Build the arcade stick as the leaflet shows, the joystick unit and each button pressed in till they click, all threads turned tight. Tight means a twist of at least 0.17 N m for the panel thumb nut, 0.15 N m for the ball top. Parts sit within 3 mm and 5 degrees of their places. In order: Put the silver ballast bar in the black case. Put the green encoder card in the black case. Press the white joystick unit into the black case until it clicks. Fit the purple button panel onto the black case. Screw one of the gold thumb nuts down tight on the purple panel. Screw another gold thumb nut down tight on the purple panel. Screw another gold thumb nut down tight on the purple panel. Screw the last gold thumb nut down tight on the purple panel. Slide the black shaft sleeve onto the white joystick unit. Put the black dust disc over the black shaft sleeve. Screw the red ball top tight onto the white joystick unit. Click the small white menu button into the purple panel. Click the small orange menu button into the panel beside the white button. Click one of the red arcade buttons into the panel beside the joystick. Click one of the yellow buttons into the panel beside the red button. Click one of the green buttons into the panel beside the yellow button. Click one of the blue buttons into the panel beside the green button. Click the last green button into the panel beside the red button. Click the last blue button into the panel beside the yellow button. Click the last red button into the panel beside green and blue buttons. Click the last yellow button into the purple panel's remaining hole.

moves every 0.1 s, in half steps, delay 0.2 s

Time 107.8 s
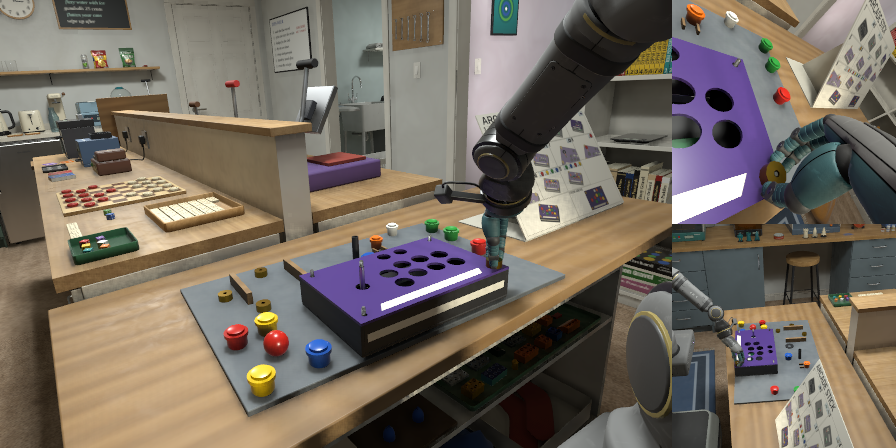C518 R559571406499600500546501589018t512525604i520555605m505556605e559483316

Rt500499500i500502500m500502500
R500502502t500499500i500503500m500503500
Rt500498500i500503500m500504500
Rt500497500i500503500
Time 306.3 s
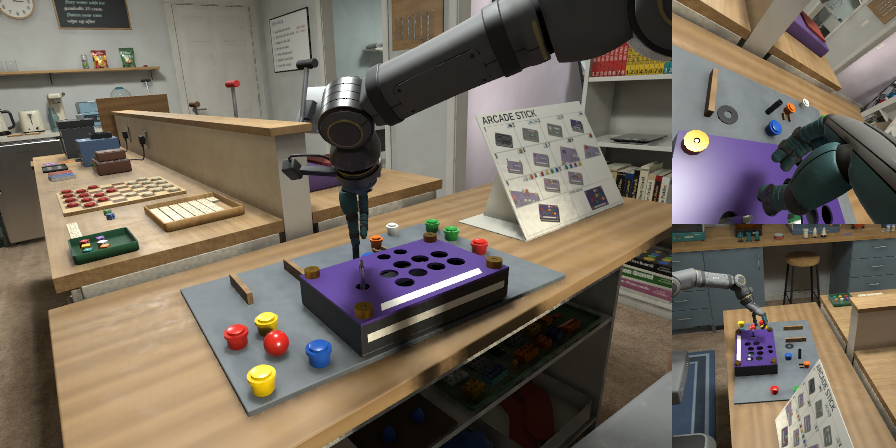C518 R506558411500600499516501599025t513521605i520558605m505558605e570493346

R505520663502484502500
R505522661502482502500
R505528651502484502500
R504534631502486502500
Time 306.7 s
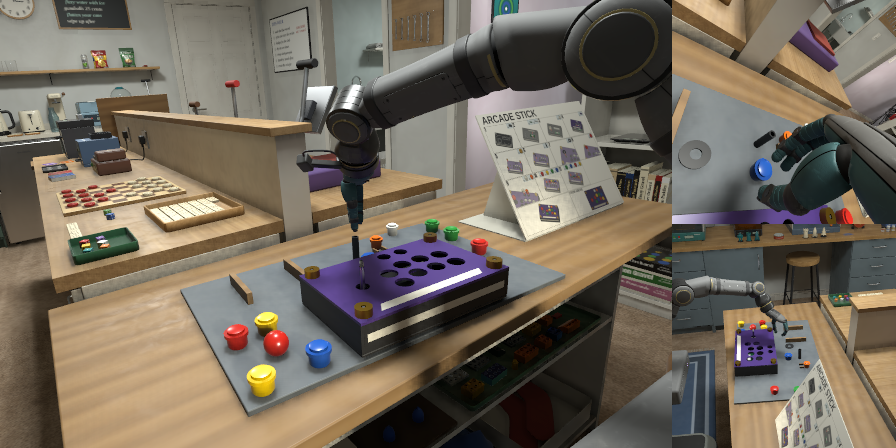C518 R506560436500600499507501600025t513521605i520558605m505558605e565502359

R502544593500490502500
R501548557
R498538527500496502500
hold
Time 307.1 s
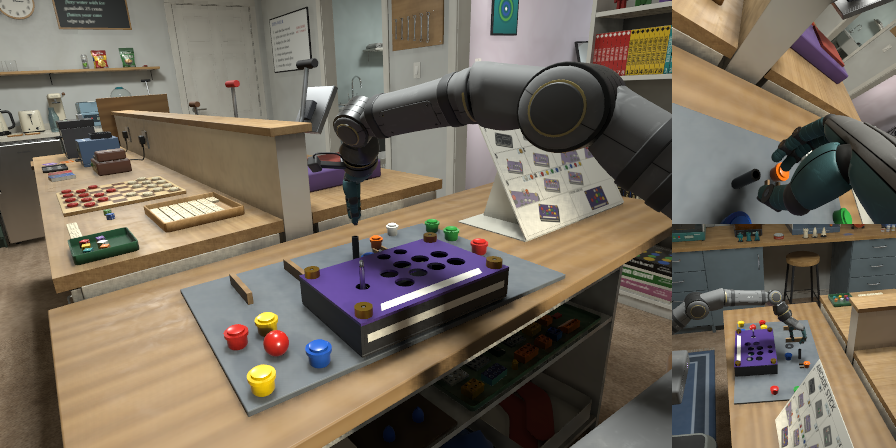C518 R506565452500600499501501600025t513521605i520558605m505558605e563513368

hold
hold
hold
R502524500502500500500
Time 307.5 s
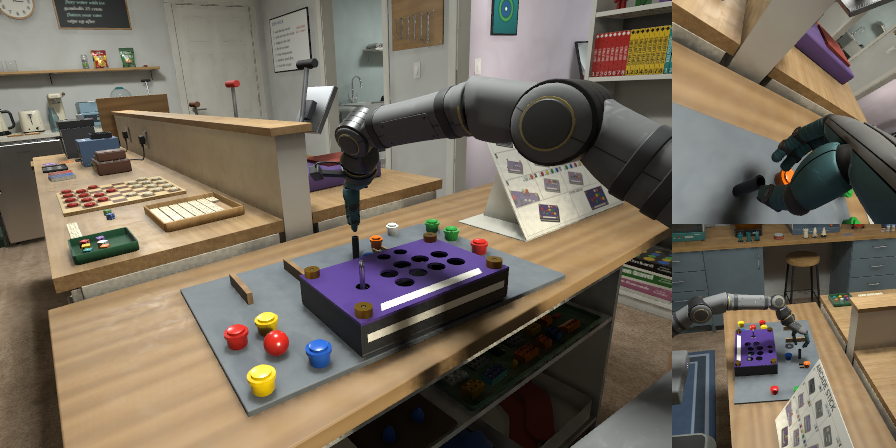C518 R506568455500600500500500600025t513521605i520558605m505558605e562517371

R502544500t500504500i500498500m500498500
R502554500t500507500i500495500m500495500
R502550502
R502534502t500506500i500495500m500495500
Rt500505500i500495500m500495500
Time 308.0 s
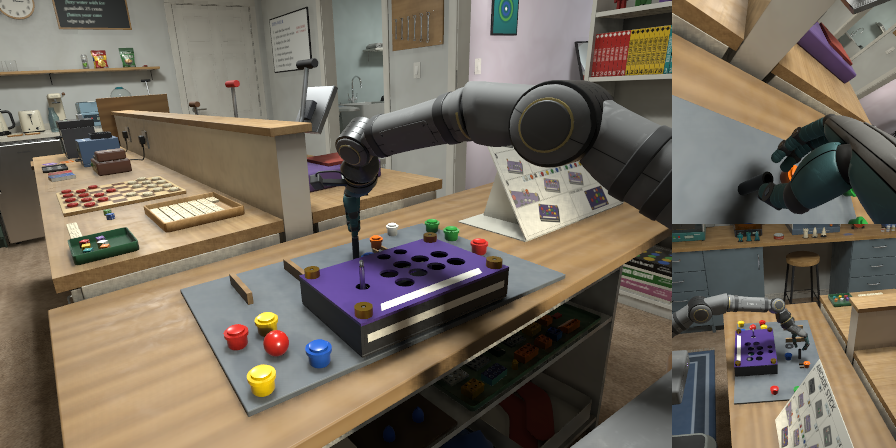C518 R506574455500600500500500600018t513525605i520555605m505556605e562518371

Rt500505500i500495500m500495500
Ri500495500m500495500
Rt500503499i500499500m500499500
Rt500507497i500498499m500498499
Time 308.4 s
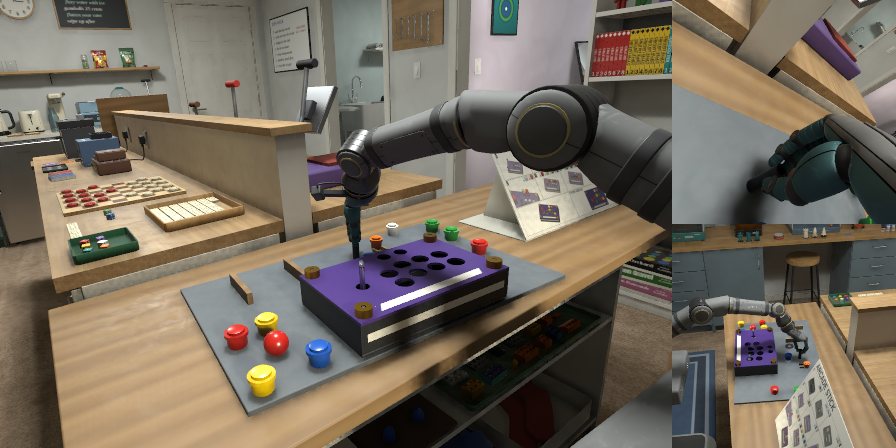C518 R506577455500600501500499600008t513529605i520550606m505550605e561518371

Rt501512495i499497498m500497497
Rt501511496i499496498
R502490500i499494498m500495498
R502466500
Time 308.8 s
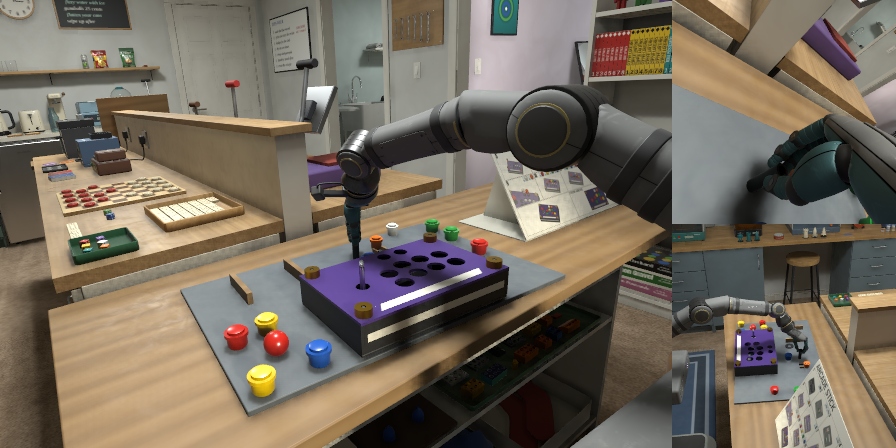C518 R506577455500600500500500600006t513532604i520550605m505550605e561518371

R503438491
R503418477
R502412449
R502422411
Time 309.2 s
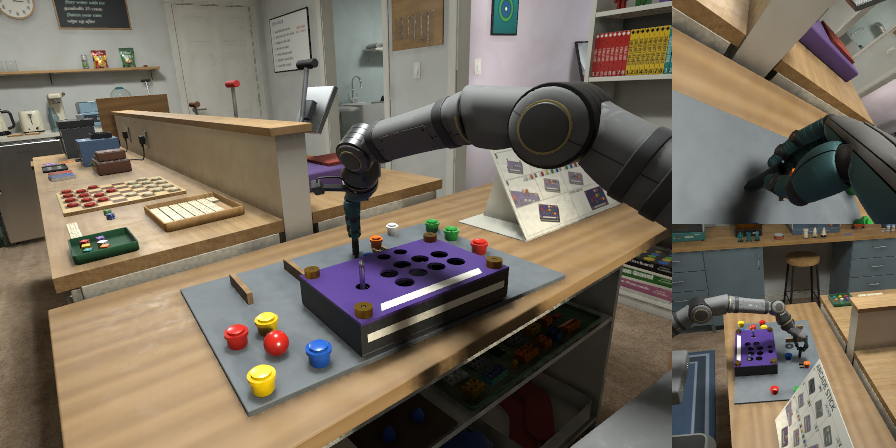C518 R506571454500600501500499600006t513532604i520549605m506550605e562515370

R502436380
R503448360
R502454354
R503456352
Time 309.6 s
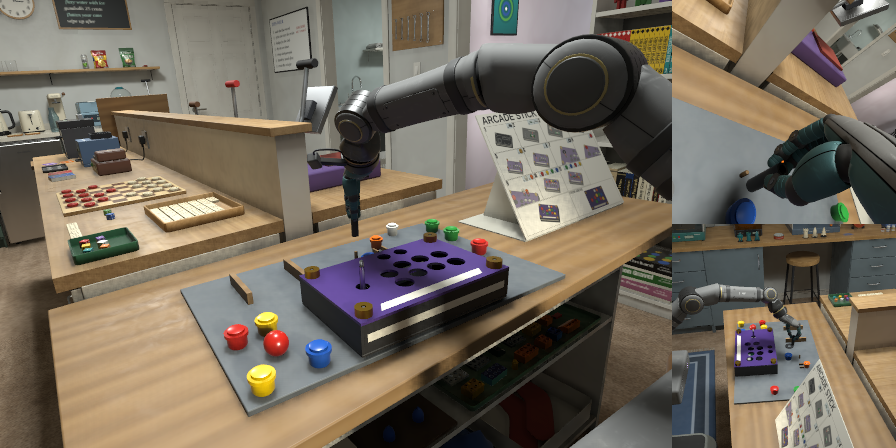C518 R506560444500600501500499600006t513532604i520549605m506550605e565505362

R501456350
R503456352
R501462360
R501474376
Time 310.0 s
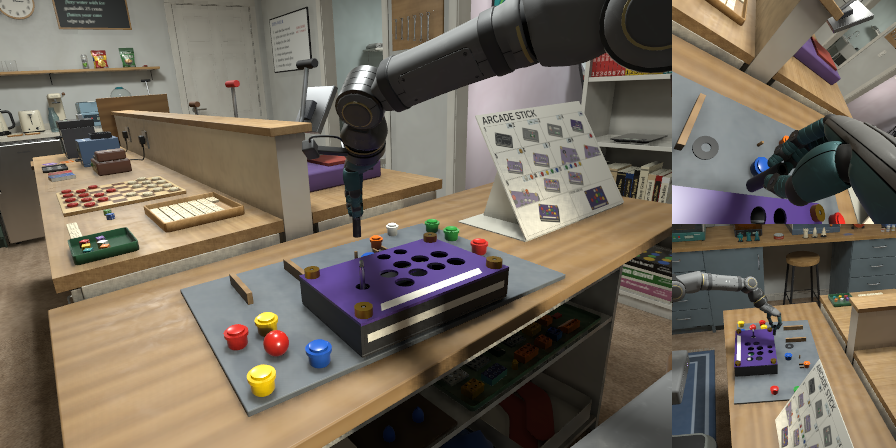C518 R506551418499600501500499600006t513532604i520549605m506550605e574491345

R501494405
R501518439
R501528467
R500526488
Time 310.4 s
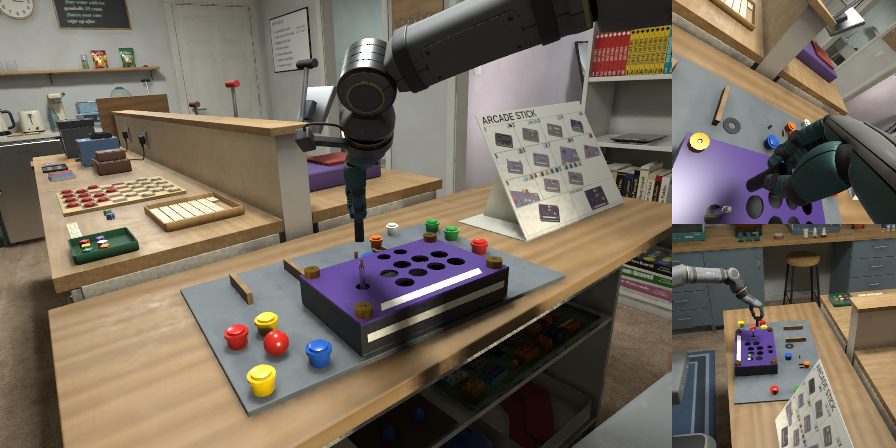C518 R506547400500600501500499600005t513532604i520549605m506550605e579487339

Rm499494497
hold
hold
hold
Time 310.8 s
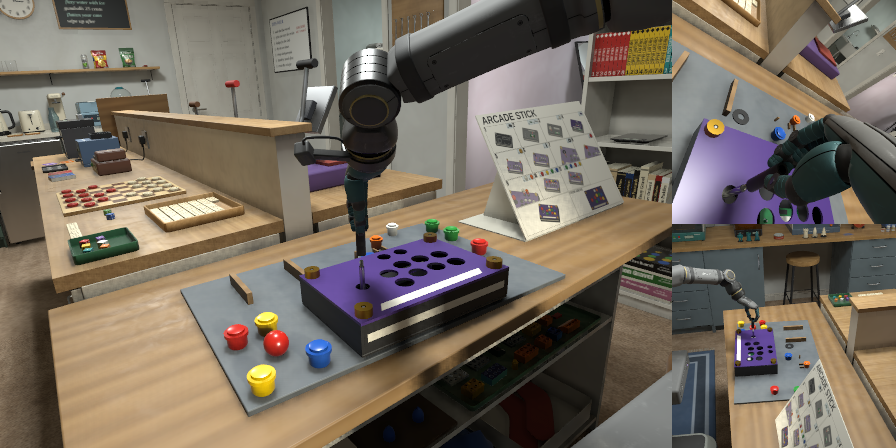C518 R506551396500600501500499600005t513532604i520549605m505550605e579487338

R502504498508500501500
R501506494514498502500
R501512494516498502500
R501518496510500502500
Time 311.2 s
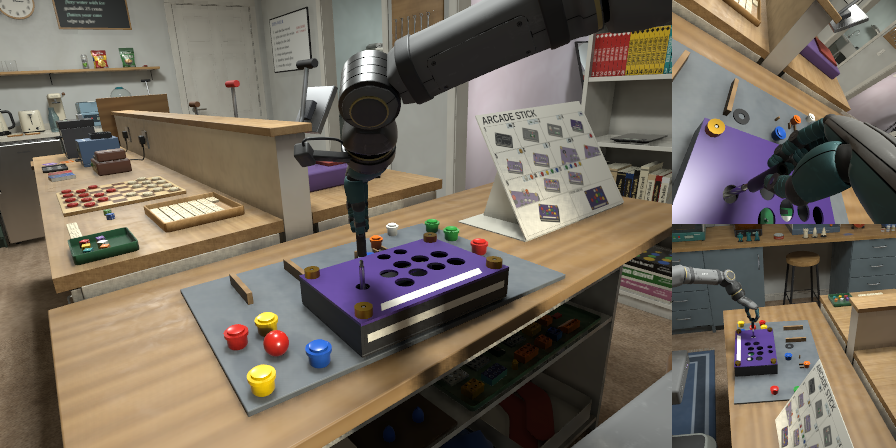C518 R506551396500600502500498600005t513532604i520549605m505550605e579487337

R500522500
R500520502
hold
hold
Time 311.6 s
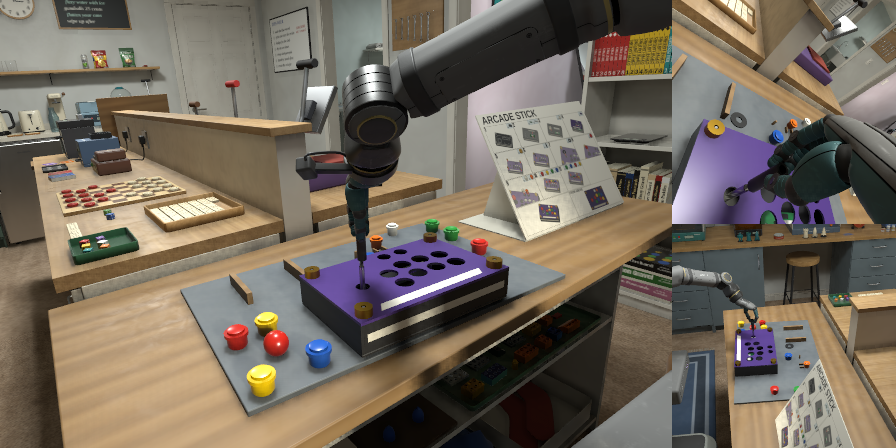C518 R506553395499600508500492600005t513532604i520549605m505550605e579487337

hold
hold
R500504500
R500506500
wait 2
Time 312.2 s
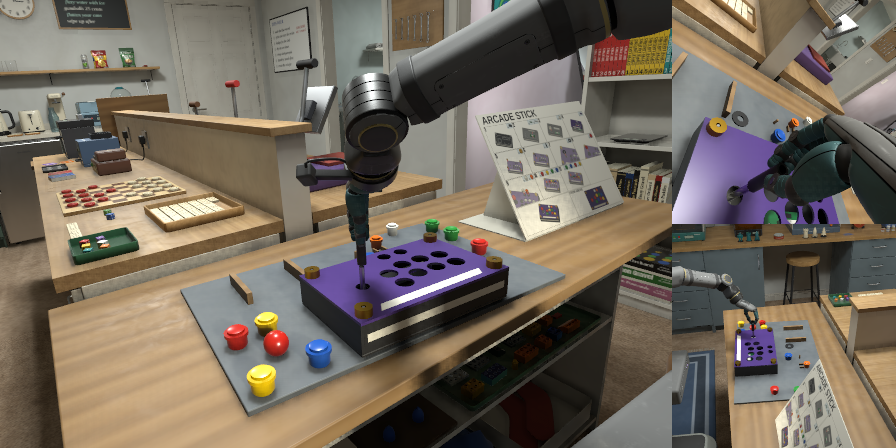C518 R506554395499600508500492600005t513532604i520549605m505550605e579487337

R500508502
R500514502
hold
hold
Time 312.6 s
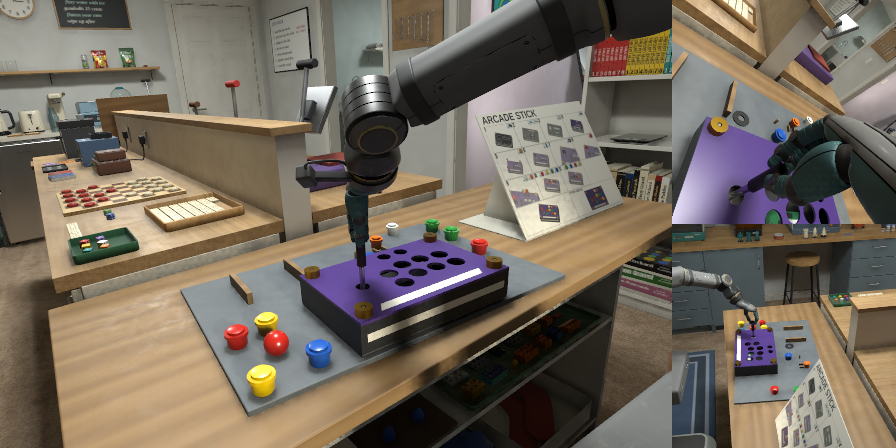C518 R506555395499600508500492600005t513532604i520549605m505550605e579487337

hold
hold
R502520502
R502538502
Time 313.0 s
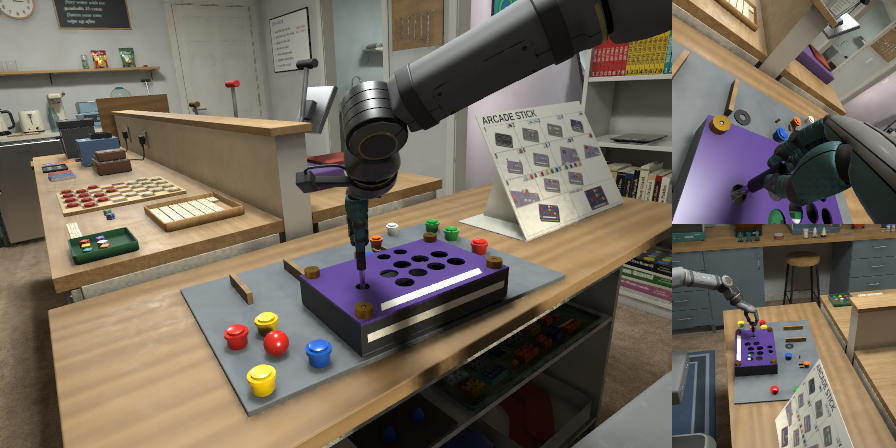C518 R506556395499600508500492600005t513532604i520549605m505550605e578487337

R502556502
R502560502t500509498i498494498
R502554502
R502542502t500507498i499495499m500497499
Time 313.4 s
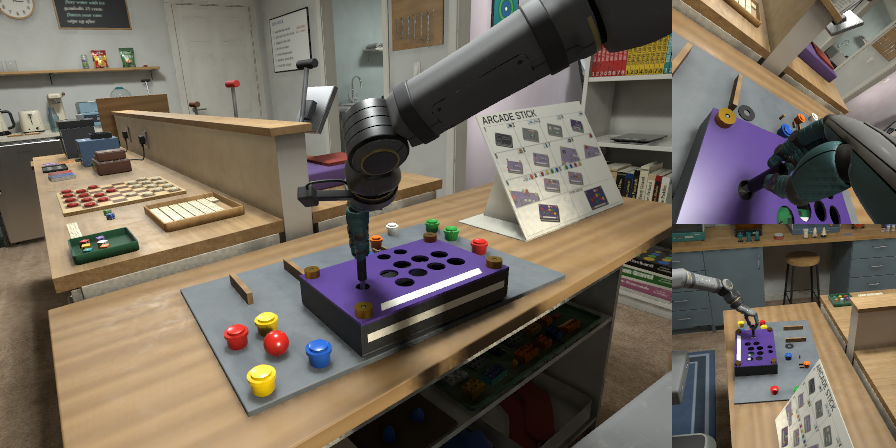C518 R506563395499600508500492600005t513531604i520549605m505549605e576488338

Rt500503499i500499500m500499500
R500514500t500500499i501501500m500501500
R500506500t500499500i500502500m500501500
Rt500499500i500502500m500502500
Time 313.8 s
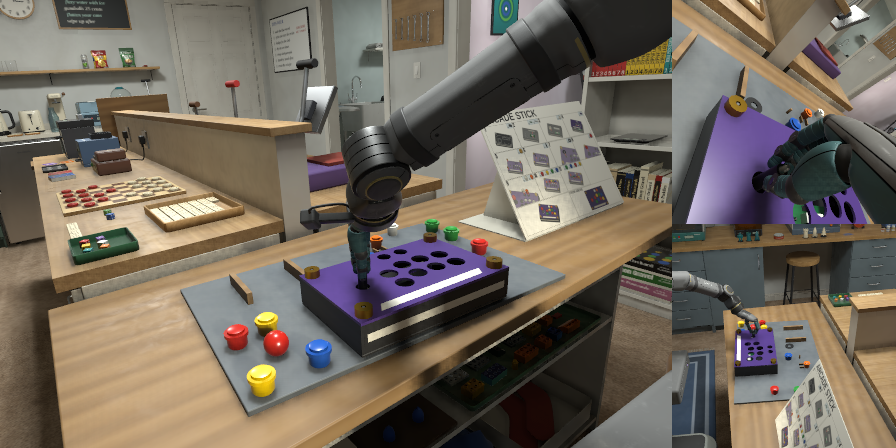C518 R506567395499600508500492600007t513530605i520550606m505550605e575489339

Rt500498500i500503500m500503500
Rt500494500i500506500m500506500
Rt500492500i500507500m500508500
Rt500493500i500505500m500505500
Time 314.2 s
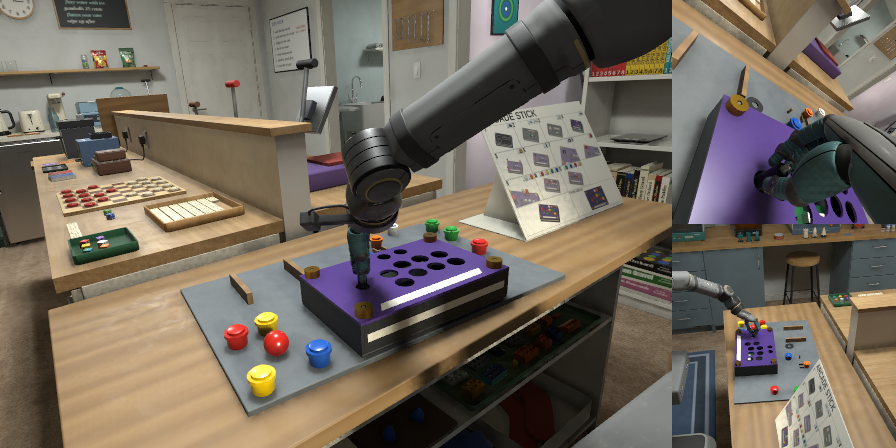C518 R506568395499600508500492600013t513528605i520553605m505554605e574489339

Rt500495500
Rm501500500
hold
hold
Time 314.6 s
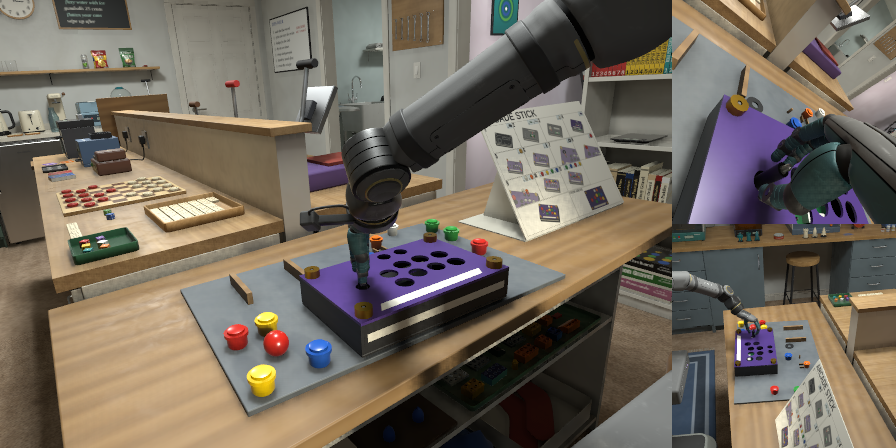C518 R506568395499600508500492600025t513521605i520558605m505559605e574489339

hold
R502488502
R502474502
R500464502
R500468502
R500478502
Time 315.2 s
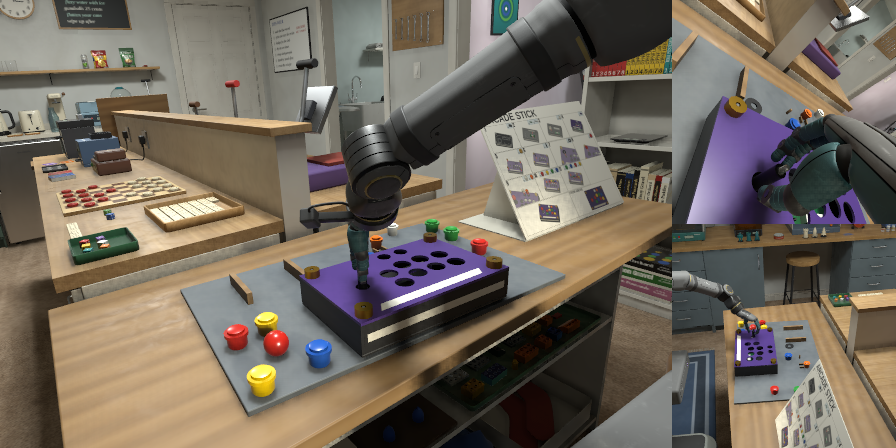C518 R506565395499600508500492600025t513520605i520558605m506558605e576488338

R502490502
hold
hold
hold
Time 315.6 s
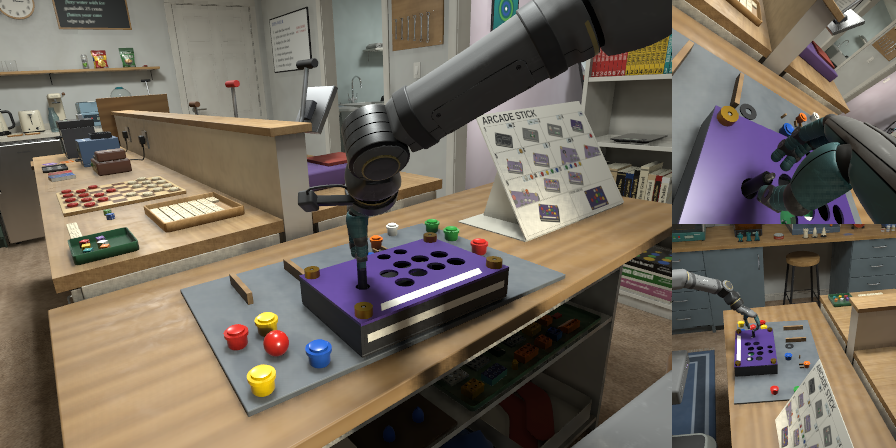C518 R506561395499600508500492600025t513520605i520558605m506558605e577488338

hold
Rt500496501i500505501m499497498
Rt500487502i498515502m499486489
Rt500477500i496524500m499478473
Rt500474498i496525498m500483468
Rt500480497i495517497m500492473
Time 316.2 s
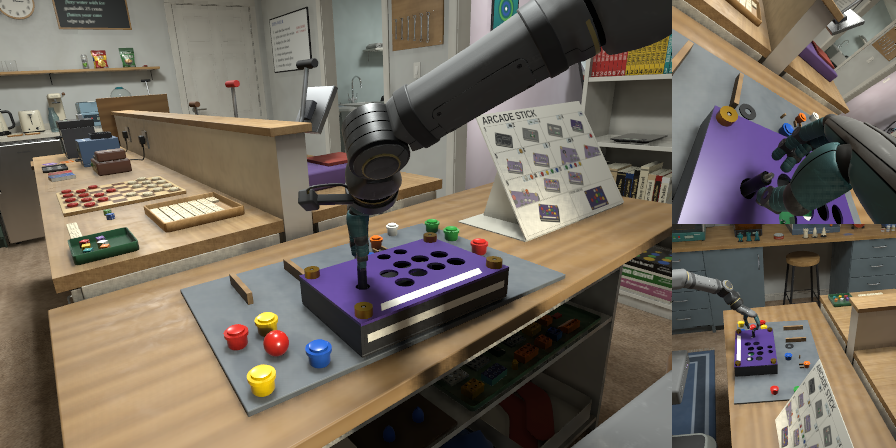C518 R506561395499600508500492600030t513516606i520564607m505554602e577488338

Ri496508498m501499483
hold
Rm500500495
R499502506t500502501i499498501
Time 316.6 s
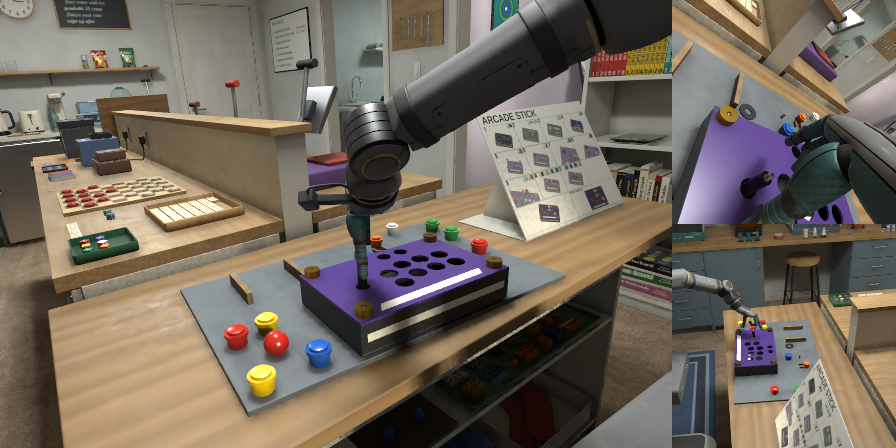C518 R506561395499600508500492600060t513490604i514588604m505537566e577488338

R490504528t500508501i499493501
R478506556496502501500t500510498i499489496
R465508588494504503500t500512494i500488491
R454510610494506503500i500492489
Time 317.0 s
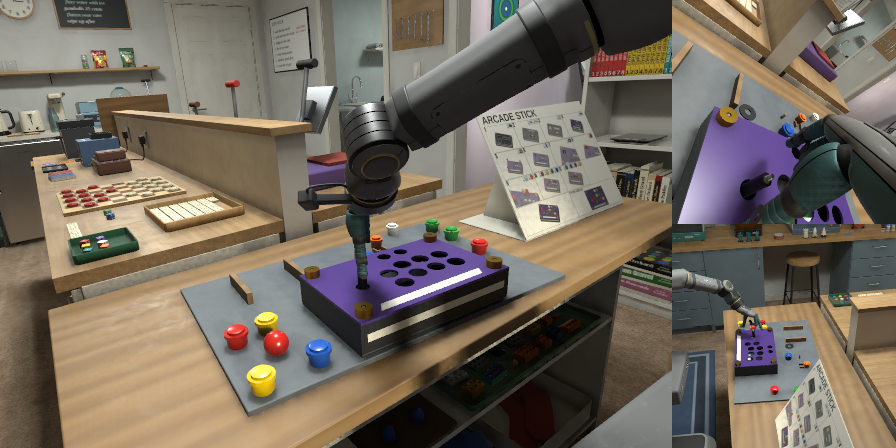C518 R505561397499600508500492600054t513493604i513583606m505537562e575489339

R450510623495506505500i500496491
R449514627495506505500t497498492i500497494
R450522623495506505500
R455536614495506505500t499498489
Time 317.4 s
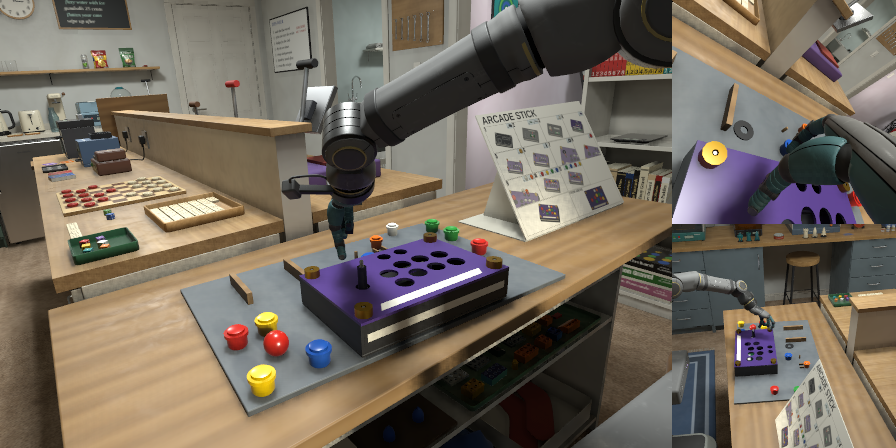C518 R498563413498600505503495600033t513509607i512572595m505537562e565497349

R464558593495506505500t499501493i500500499
R475574571t500501499i500498499
R485580545498504502500t500503501i501495499m501500498
R492572526t500501498i500500499m501500500
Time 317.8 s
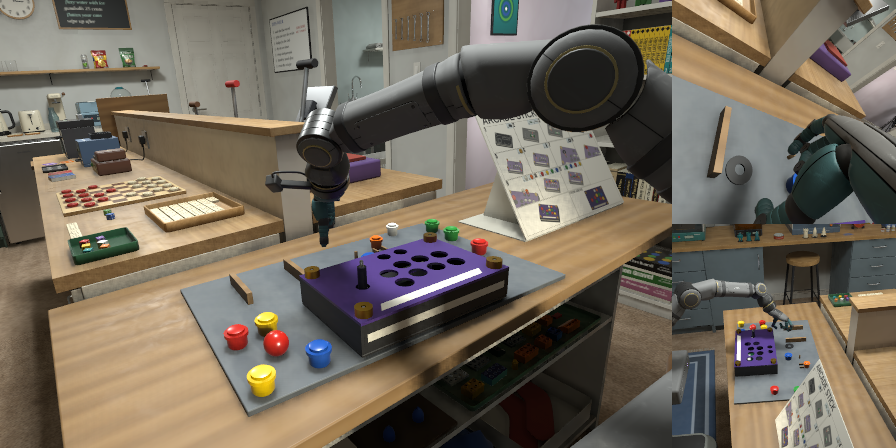C518 R491568430496600501507499600033t513507593i513570592m505537562e557511360

R496550511500502502500t499501497i500502500
Rm500500501
Rt500500498
hold
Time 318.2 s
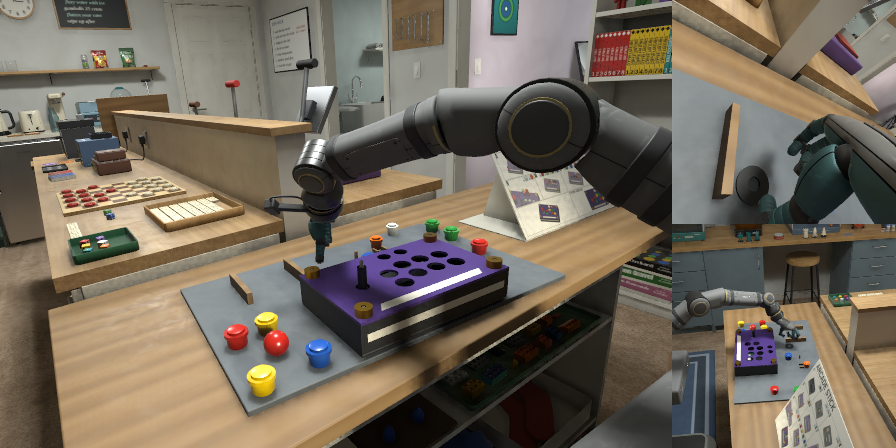C518 R489578435496600500508500600031t512509592i513569591m506537562e554517362

R502502500
hold
hold
R502524502
R502548502
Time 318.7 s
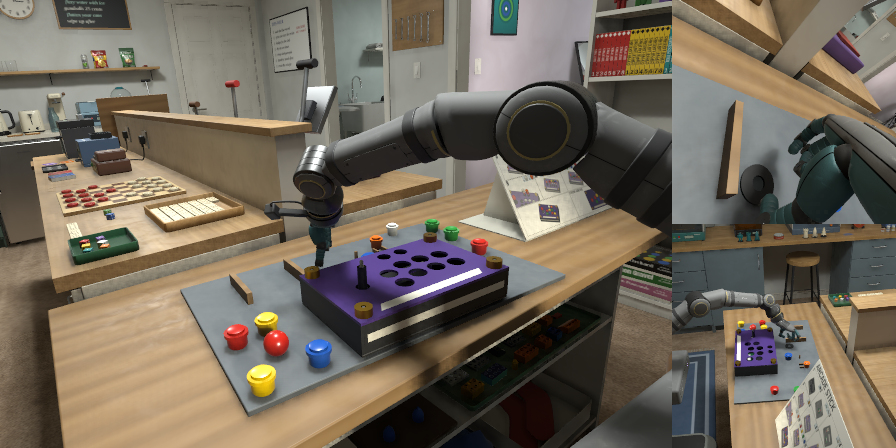C518 R489579434495600501508500600031t513509591i513570591m505537562e554517362

R502560502
R502556502
R502540500
R502522500498500502500
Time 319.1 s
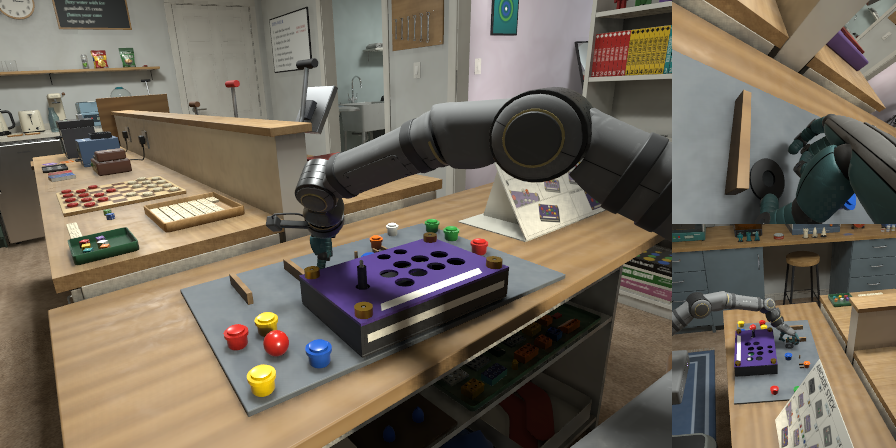C518 R489586435495600501508500600031t513509591i513570591m505537562e553519363

hold
hold
R502504502500500500500
hold
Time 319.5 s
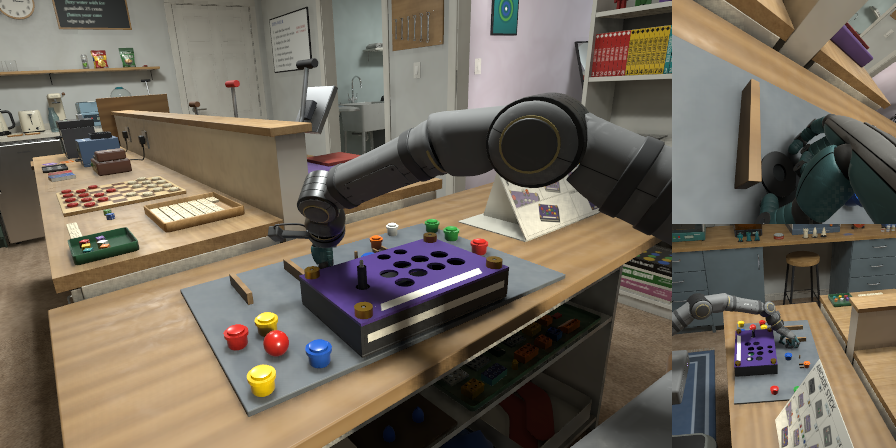C518 R490589435495600500508500600031t513509591i513570591m505537562e553520363

hold
hold
Rt500505500i500495500
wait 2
Rt501505500i501495500
Ri501495500
hold
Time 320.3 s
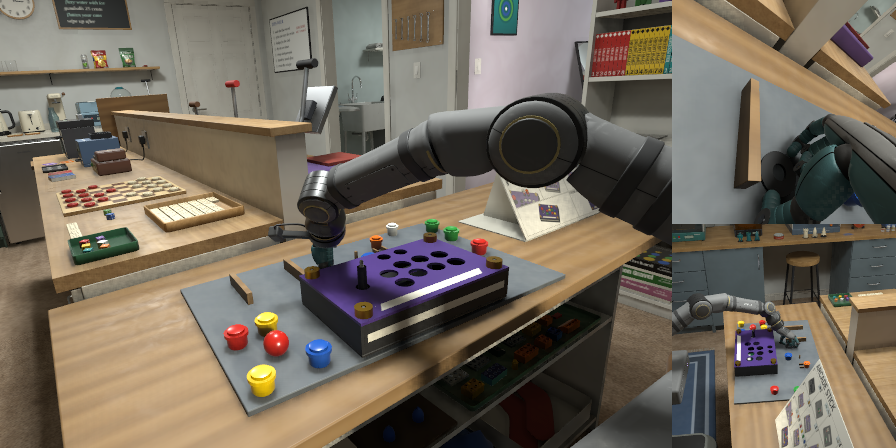C518 R490589435495600500508500600025t513513591i513565591m505537562e553520363

Ri500495500
R500502500t500498500i500499500
Rt499501499i500497499m500500498
Rm500500497
Rt500504499i500496499
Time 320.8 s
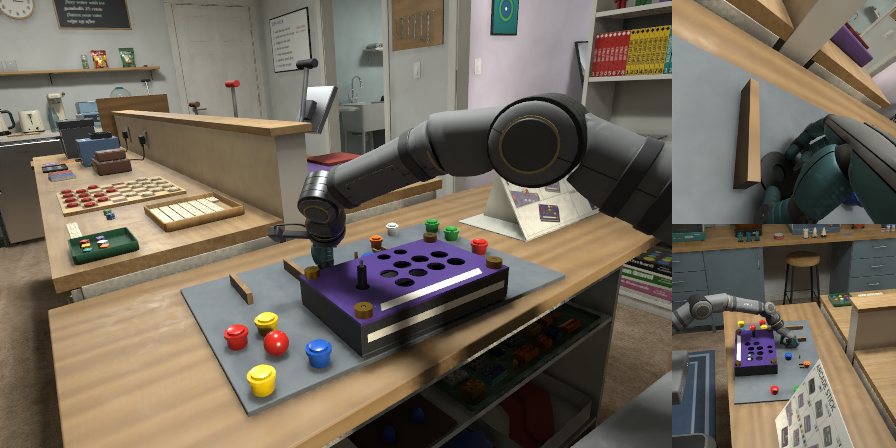C518 R490589435495600500508500600021t514515591i514560591m505537562e553520363

Ri501496499m500500497
Rm500500497
R502500502
Rm500500497
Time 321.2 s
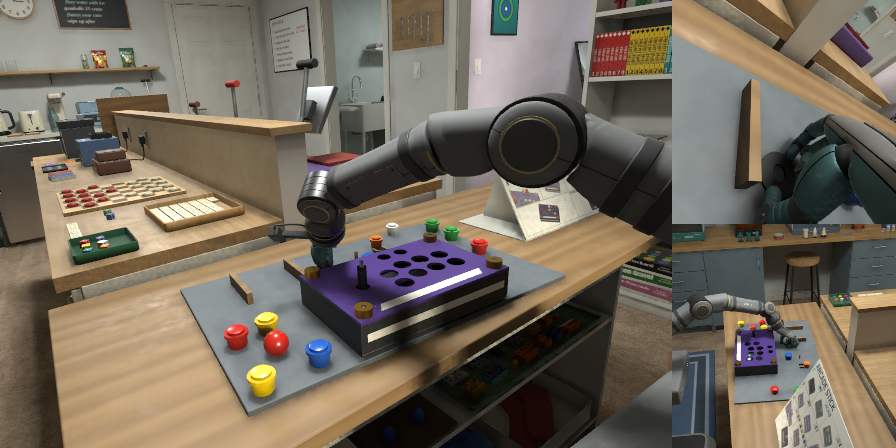C518 R489589435495600500508500600020t513516591i514561591m505537559e553520363

R502498502
R502494500
R500490500
R500484500
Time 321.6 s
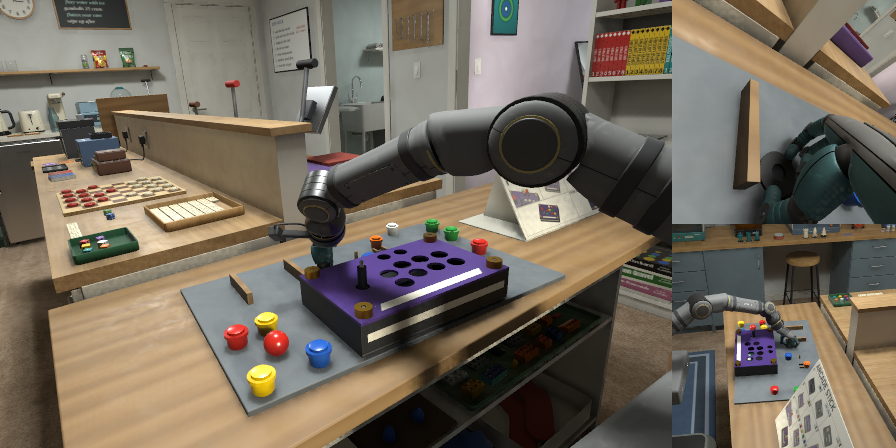C518 R490588435495600500508500600020t514516591i514561591m505537555e553520363

R500480500
R502478502
R502476502
R502480502
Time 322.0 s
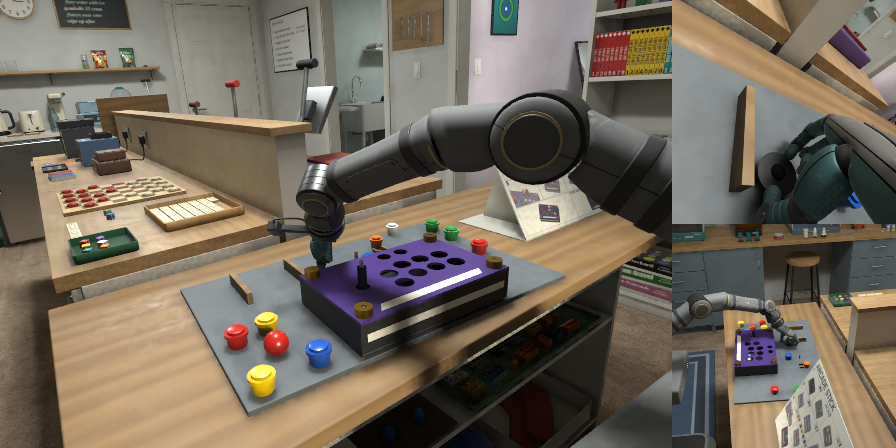C518 R489586435495600500508500600020t514516591i514561591m505537555e553519363

hold
R502496500
hold
hold
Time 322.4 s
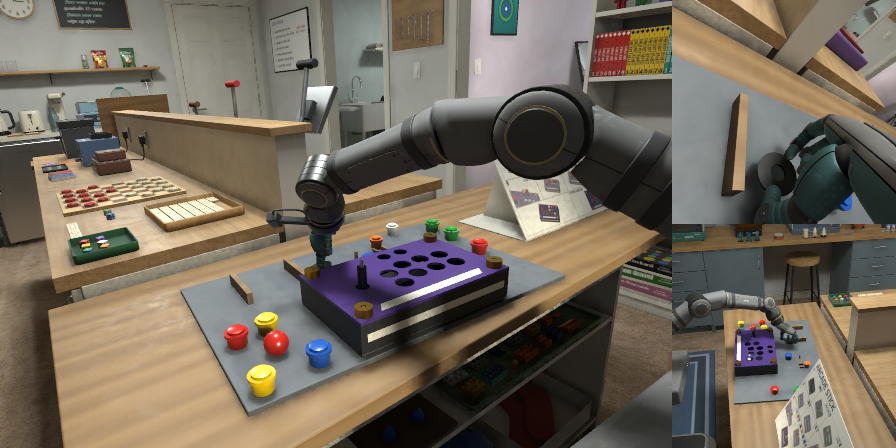C518 R490583435495600500508500600020t514516591i514561591m505537555e554518363

hold
R503474495500500502500
R508446487501500504500
R520422458501500508500
R535420428500500512500e561394448
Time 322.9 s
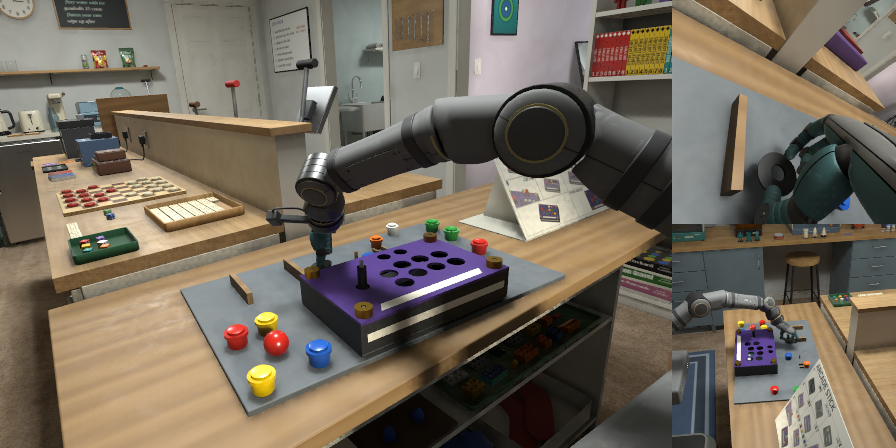C518 R490579434494600500508500600020t514516591i514561591m505537555e554516362

R547426400500500514500e576382432
R555434384500500514500
R558440378500500514500
R560446375500500514500
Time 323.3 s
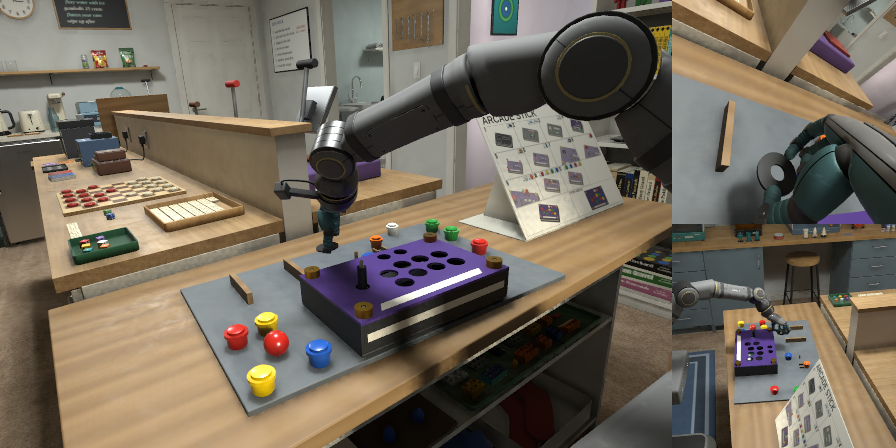C518 R495567421487599501508500600020t514516591i514561591m505537555e564499352

R557454382500500514500
R551466395500500512500
R539494423500502510500
R525520450
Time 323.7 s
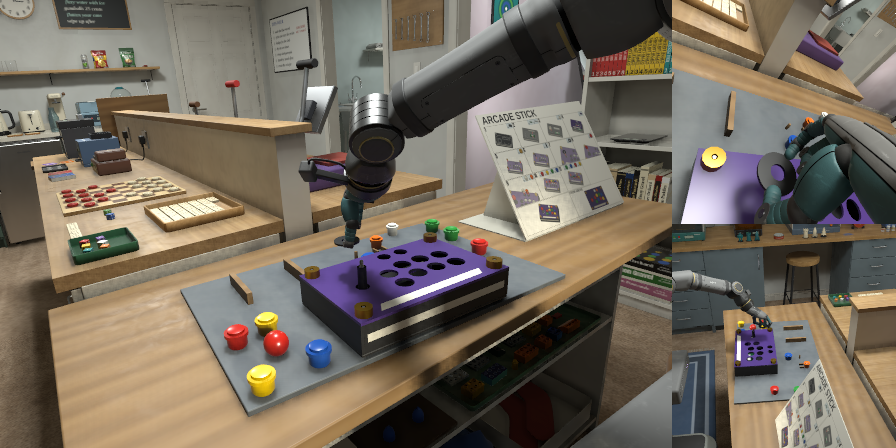C518 R504559403479598502508500600020t514516591i514561591m505537555e579487340

R512528476
R504520489498500500500
R502510498
hold
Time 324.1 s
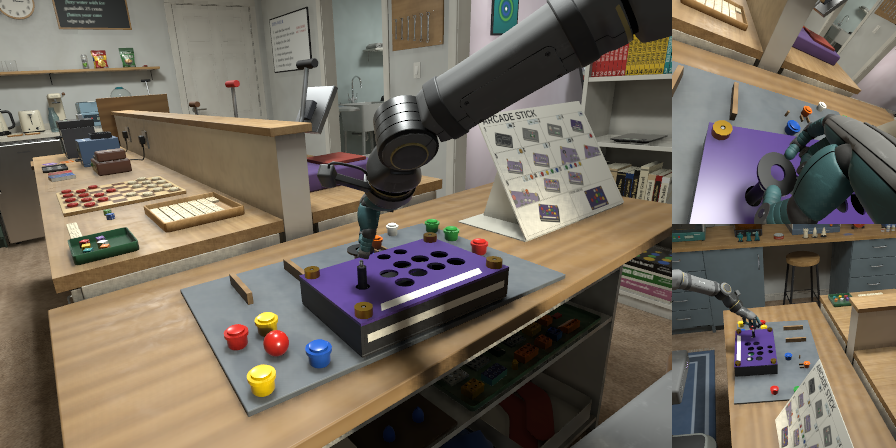C518 R507561396476597502509500600020t514516591i514561591m505537555e582486337

hold
hold
R500512502
R501522504
R501530504
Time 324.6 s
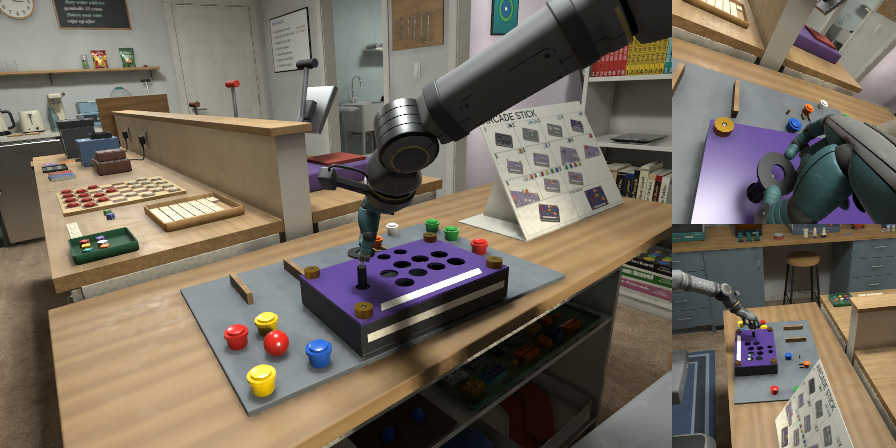C518 R507561396476597502509500600020t514516591i514561591m505537555e582486337

R501532504
R500530502
R500526500
hold
